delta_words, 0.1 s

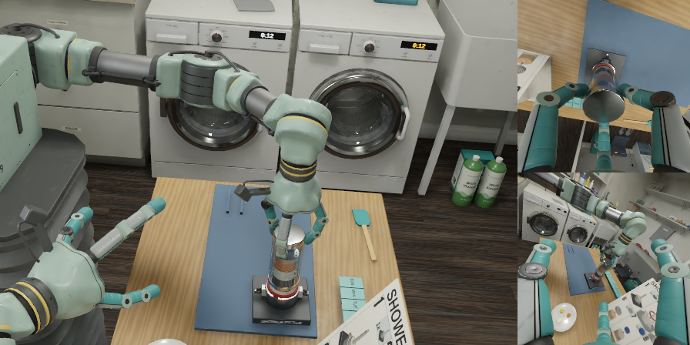R -133 556 591, 52 12 84, 85 -1 -53, 142, tips 0 -82 147, 71 41 147, -71 41 147. L 106 725 792, 0 100 0, -67 0 74, 51, tips 0 33 146, 29 -17 146, -31 -17 146. Camera 899, 4 59 81, 100 -7 0

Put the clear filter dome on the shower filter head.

R right 0 tipaway 0 L right 1 down 2 tipaway 0 close 15t500478492i475515488m528515487
